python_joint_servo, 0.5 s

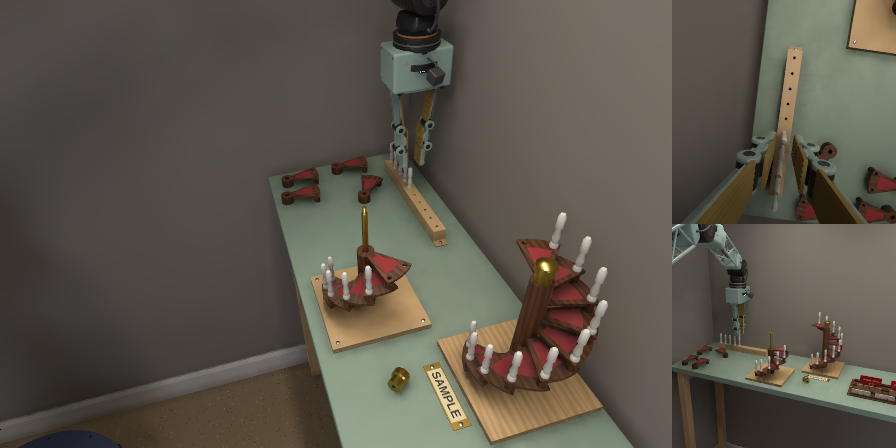R joints -11 68 50 0 61 102, 1063 201 120, 0 0 -100, -100 2 0, 26. Torso joints 270. Base. Camera 696 -617 652, 17 76 -63, 96 -27 -7
arm.servo_j([-0.192, 1.194, 0.881, 0.000, 1.070, 1.779])
arm.gripper.move(0.026)
torso.move(0.270)
base.move(0.000, 0.000, 0.000)

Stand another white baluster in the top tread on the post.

arm.servo_j([-0.192, 1.235, 0.878, 0.000, 1.032, 1.778])
